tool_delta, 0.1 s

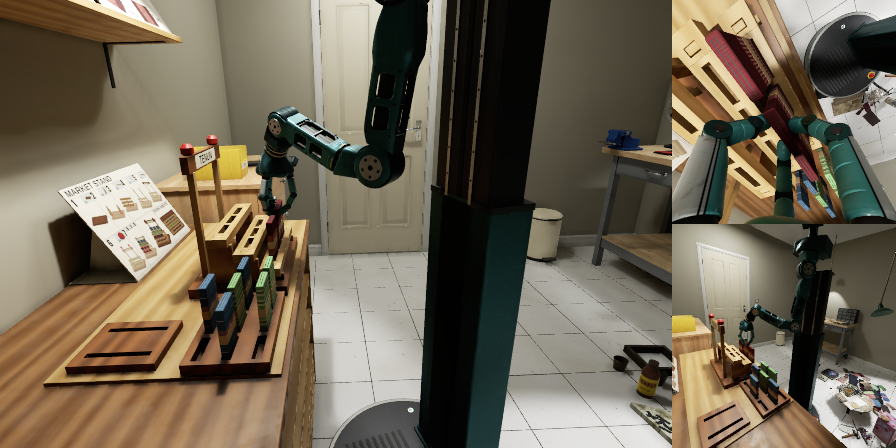R -172 287 982, -4 100 -4, 53 -1 -84, 25, tips 0 -24 152, 13 7 151, -21 12 153. Base. Camera 472, -1 32 95, 100 3 0

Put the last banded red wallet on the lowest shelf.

R495500503499503500485t500503499i488494493m506497498 B500500500
